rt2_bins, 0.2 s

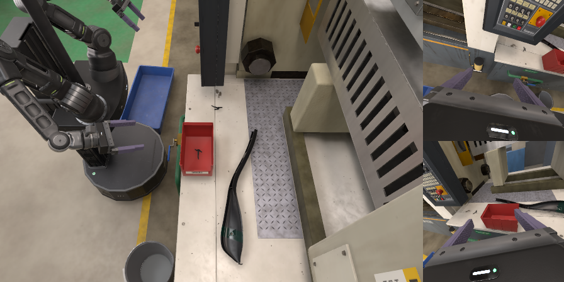R 340 -375 1079, 84 37 -39, 39 -92 -3, 110. L 248 342 1077, 63 -13 -76, -7 -99 11, 110. Camera 627 -937 1937, 1 53 -85, 100 0 1

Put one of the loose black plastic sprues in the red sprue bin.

0 152 144 118 128 134 136 9 128 128 128 128 128 128 0
